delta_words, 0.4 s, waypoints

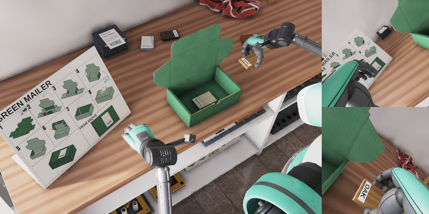R 350 954 1001, 0 100 0, -50 0 87, 51, tips 14 12 124, 21 78 125, 4 77 125, -13 77 122, -28 74 109. L -62 917 577, -13 97 20, 45 24 -86, 79, tips 15 0 124, 21 -94 125, 4 -94 125, -12 -95 122, -28 -96 107. Base. Camera 1924, -1 78 62, 100 1 0

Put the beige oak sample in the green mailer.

R left 142 up 4 near 92 ccw 1 close 15t500522496i500489499m500493498r501496499l500500500 L right 0 tipaway 0 open 1t500500500i500500500m500500500r500500500l500500500 B500500500
